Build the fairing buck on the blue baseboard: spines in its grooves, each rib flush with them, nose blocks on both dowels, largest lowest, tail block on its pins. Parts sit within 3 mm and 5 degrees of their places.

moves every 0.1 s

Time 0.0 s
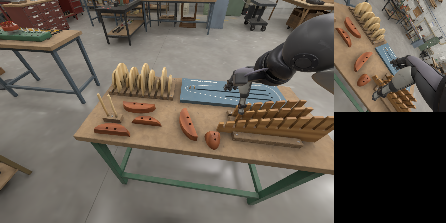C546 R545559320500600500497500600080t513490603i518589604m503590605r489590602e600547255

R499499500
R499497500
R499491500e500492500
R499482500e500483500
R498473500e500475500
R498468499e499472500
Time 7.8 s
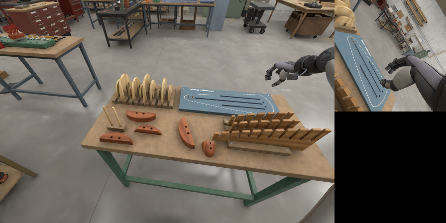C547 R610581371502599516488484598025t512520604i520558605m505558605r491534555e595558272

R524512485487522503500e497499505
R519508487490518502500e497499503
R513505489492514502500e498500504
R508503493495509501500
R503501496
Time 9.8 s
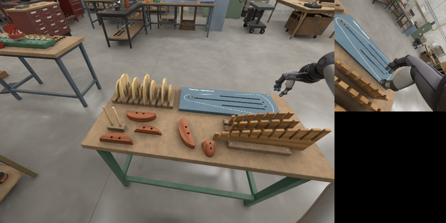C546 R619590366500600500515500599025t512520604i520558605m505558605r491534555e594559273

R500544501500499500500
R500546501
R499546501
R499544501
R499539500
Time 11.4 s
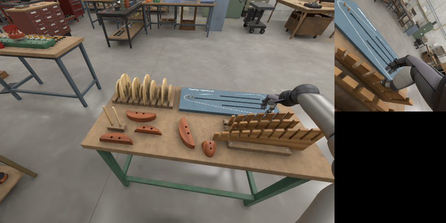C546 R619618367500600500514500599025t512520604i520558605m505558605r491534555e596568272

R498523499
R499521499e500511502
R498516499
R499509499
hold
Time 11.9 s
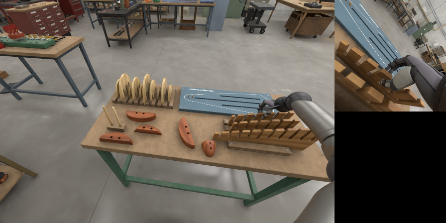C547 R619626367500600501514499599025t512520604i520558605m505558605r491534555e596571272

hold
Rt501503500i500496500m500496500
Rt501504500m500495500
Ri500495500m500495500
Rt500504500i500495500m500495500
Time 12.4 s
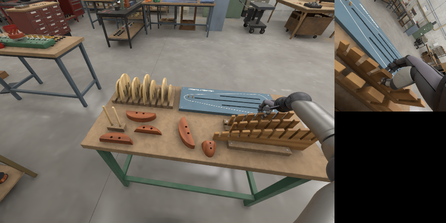C547 R619626367500600501515499599017t513524604i520554605m505553605r491534555e596571272

Ri500495500m500495500
Rt500503500i500495500m500495500
Rt500503500i500495500m500495500
Rt500503500i500495500m500497500
Rt500499500i500497500m500499500
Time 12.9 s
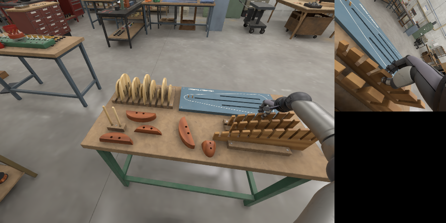C546 R619626367500600501515499599009t513526605i521547606m505548606r491534555e596571272

Rt501507498i499497499m500497498r500500499
Rt501514496i498495498m499494497r500500497
Rt502518494i498493497m499493496
hold
Rt502517494i498491496m500491496r500500498
Rr500500498
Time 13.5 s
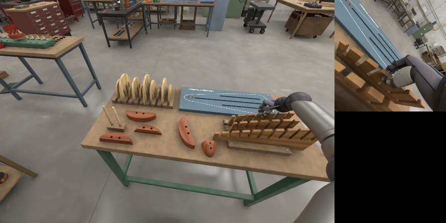C547 R619626367500600501514499599007t513527604i519547605m506547605r491534552e596571272

Rr500500498
hold
Ri499492497r500500498
hold
R499494499
R499484499r500501498
R497473500
R495466501
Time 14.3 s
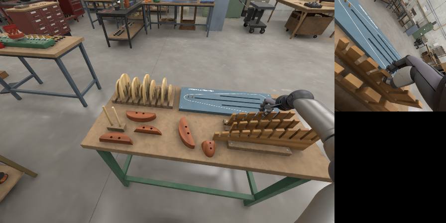C547 R619622367500600501514499599007t513527604i520547605m506547605r491535548e596569272

R484469505501498500500
R466480513502497500500r500501499
R450490521503495499500
R441496525504495498500e491496514
R439498526504494498500e488498516
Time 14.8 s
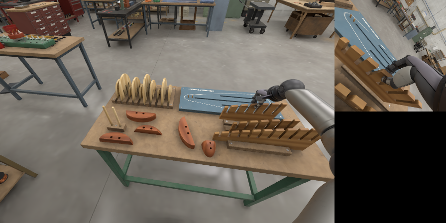C547 R605614373501600504510496599007t513527604i520547605m506547605r491536547e594566274

R439498525505494499500e487499518
R439498525505494499500e484499521
R439498525505495499500
R438498526504495499500
R439499525504495499500
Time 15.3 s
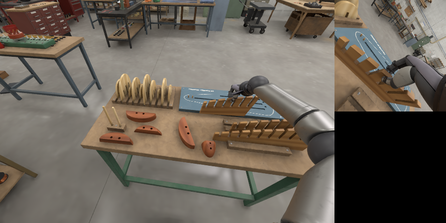C547 R579615385502599510502490599007t513527604i520547605m506547605r491536547e587565283

R445501523504495499500
R456505517503496499500
R471506511502497499500
hold
R495500501
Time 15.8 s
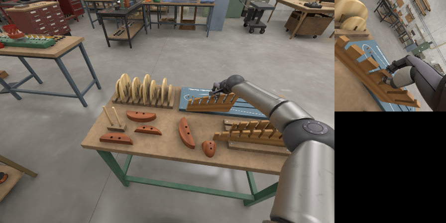C547 R562617392503599514496486599007t513527604i520547605m506547606r491536547e579565290

R498499499501500500500
hold
hold
hold
hold
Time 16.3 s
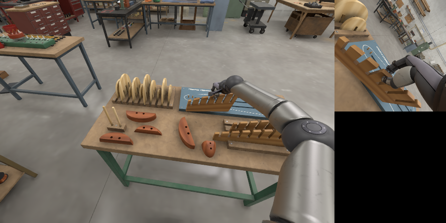C547 R562617392503599514496486599007t513527604i520547605m506547605r491536547e578565291

B506497497
B517491491
B529483485
B539477480
B547473476
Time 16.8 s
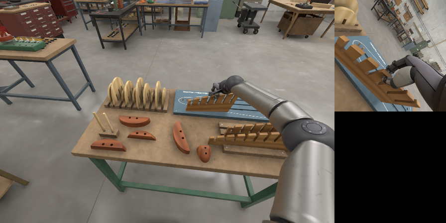C546 R562617393503599515496485599007t513527604i520547605m506547606r491536547e579565292

R501500501 B552470473
B555468472
B555468472
B552470473
B545474476
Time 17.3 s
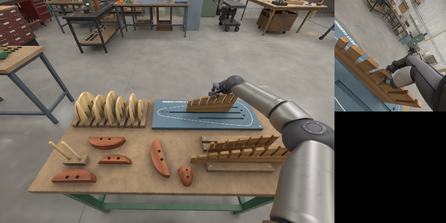C547 R562618392503599514496486599007t513527604i520547605m506547606r491536547e578565290

B537478480
B528484486
B517491492
hold
hold
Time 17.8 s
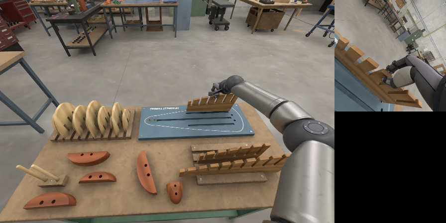C547 R562618392502599514496486599007t513527604i520547605m506547606r491536547e578565289

Ri499493497m498491495
hold
hold
hold
hold
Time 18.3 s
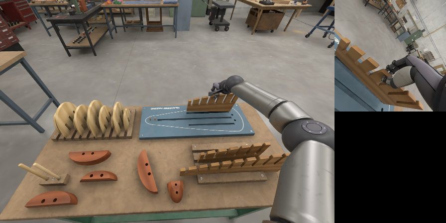C547 R562617392503599514496486599007t513527604i521547605m504547605r491536547e578565290

hold
R499497498
hold
hold
hold
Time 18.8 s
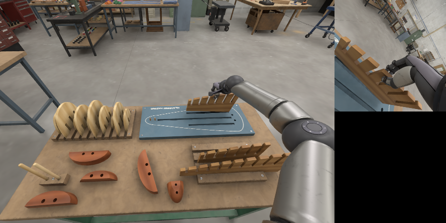C547 R562617392503599514496486599007t513527604i521547605m504547605r491536547e578565291

R497504500502498498500
R496508501504497496500
R496509501504497496500
hold
hold
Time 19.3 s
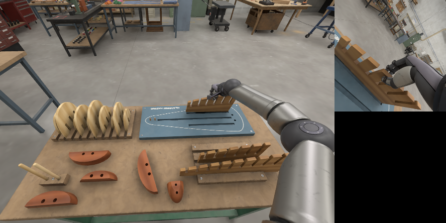C547 R562620393506598518492482598007t513527604i521547605m504547605r491536547e578566291

R498498498
hold
hold
Rt500517494m500492496
hold
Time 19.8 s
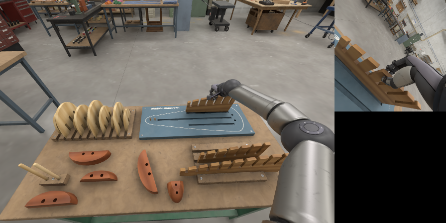C547 R561620393506598518492482598007t513527604i521547605m504547605r491536547e578566291

hold
R500497498
hold
hold
hold
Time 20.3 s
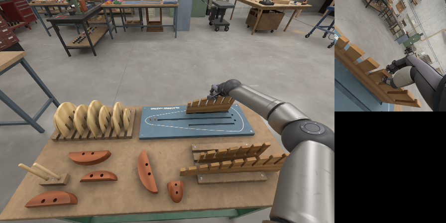C547 R562620393506598518492482598007t512527604i521547605m505547605r491536547e579566291

R499498499501502499500
R499498499501503498500
R498499499501503498500
R498499499501503498500
R498501499
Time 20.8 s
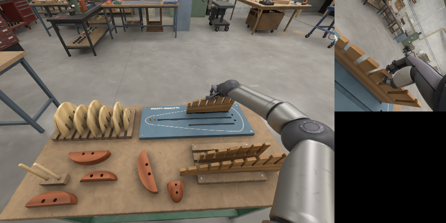C547 R562620393508598519495481598007t512527604i521547605m505547605r491536547e578565291

R499502499
R499504499
R499504498
R499503495
R499501492
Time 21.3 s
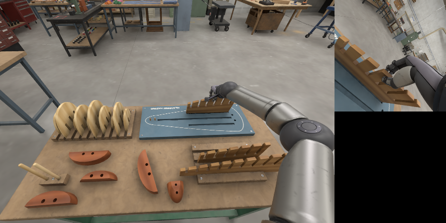C547 R561622393509598519496481598007t512528604i521547605m505547605r491536547e578566291

R500499490
R500499491
R500499497498500499500
R499498503495500499500
R498498508492500499500
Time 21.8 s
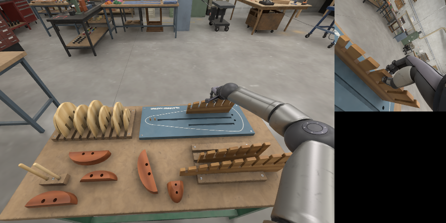C547 R562623391510598517496483598007t512527604i521547605m505547605r491536547e579565290

R498497509492500500500
R499498508494500500500
R500498505496500500500
R501498504497500499500
R501498504498500499500
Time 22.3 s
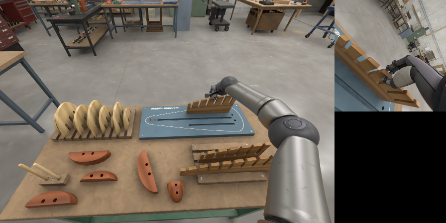C547 R562623394510599508496492600007t512527604i521547605m505547605r491536547e572567295

R502499504498500499500
R502498504498500499500t502517494i498492497
R500499503
R498501501
R497502500
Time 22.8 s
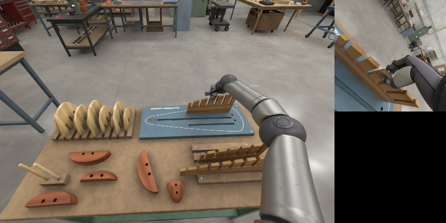C547 R563623396511599506496495600007t513527604i521547605m505547605r491536547e569569297

R497502499
R498501499
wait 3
Rt501509498i499496499m500495498
Rt499500500i500499500m500499500
Rt500498500i500501500m500502500
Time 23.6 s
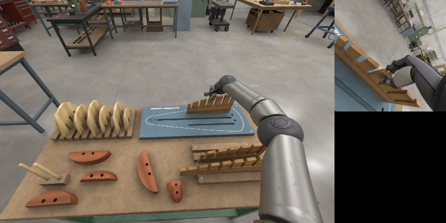C547 R562624396511599506496495600009t513526605i521547606m505548606r491536547e568569297

Rt500498500i500503500m500503500
Rt500497500i500504500m500504500
Rt500494500i500509500m500508500r500499502
R498499499t500496500i500507500r500498505
Rt500499500i499505500r500498506
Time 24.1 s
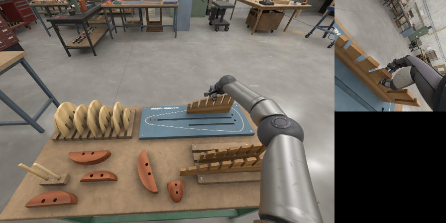C547 R562624396511599506496495600023t512521605i521556605m505556606r491534550e568569297

Rr500499505
R499499499r500500504
R499492499
R499481499r500500502
R499469496t500499500i500501500m500501500
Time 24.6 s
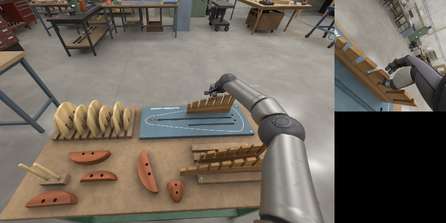C547 R562621396511599506496495600023t512522605i520557606m505557606r491534555e568568297

R500464491500500501500
R501469477
R503480458499500502500e544480467
R504491441498500502500e553484457
R504497432498500503500e554491449
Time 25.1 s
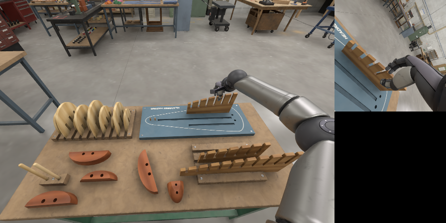C547 R564612382509599505496495600024t512521605i520558606m505558606r492534555e581559288

R503499429499500503500e549497447
R503500429498500503500e544505445
R503500430498499503500
R504499430498499503500
R504499430498499503500
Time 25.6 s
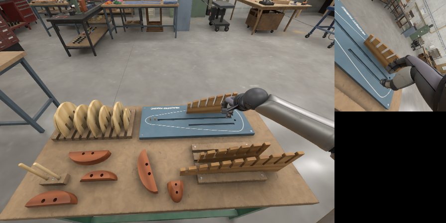C547 R566611352504600503496497600024t512521605i520558606m505558606r492534555e600561264

R504499430498500503500
R504500430498500503500
R504500430497500502500
R504503438498500502500
R503509452498500502500
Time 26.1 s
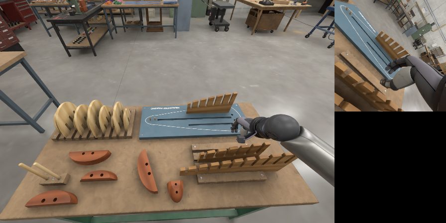C546 R567612324500600502496498600024t512521605i520558606m505558606r492534555e607577239

R501511469
R500509485
hold
hold
hold
hold
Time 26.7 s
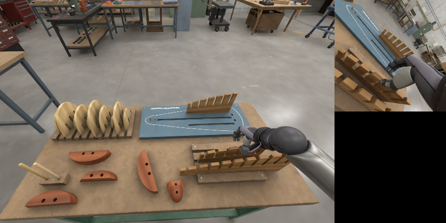C546 R568615318499600500496500600024t512521605i520558606m505558606r492534555e607583231

hold
hold
R499500501
R499501501
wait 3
R499508500
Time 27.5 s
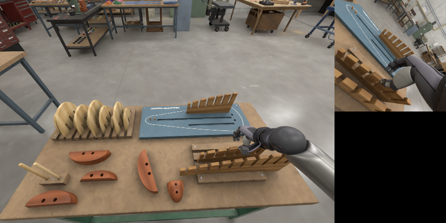C546 R568615318500600500496500600024t512521605i520558606m505558606r492534555e607583231

R499516500499499499500e500497499
R499523500
R499523501
R499521500
R499516500
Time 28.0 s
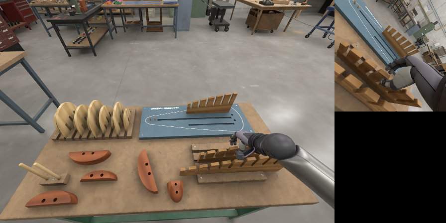C546 R568624318500600499495501600024t512521605i520558606m505558606r492534555e607583230

R499510500
hold
hold
Rt500505500i500495500m500495500
Rt500506500i500494500m500494500
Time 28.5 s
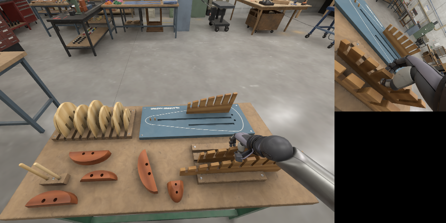C546 R568626318500600500495500600020t512523605i520556606m505556606r492534555e607583230

Ri500494500m500494500
Rt500505500i500494500m500494499
Rt500505500i500494500m500494499
Ri500494500m500494500
Rt500503499i500498499m500499499
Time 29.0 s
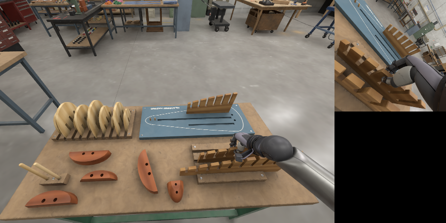C546 R568626319500600500495500600009t512527605i520548606m505548606r492534555e607583230

Rt501510497i499496498m500497498r500500499
Rt502517494i498493497m500494496r500500497
Rt502518493i498492497m500493496
Rt502518493i498490496m500491496
Rr500500498
Rt502517494r500500498
Rr500500498
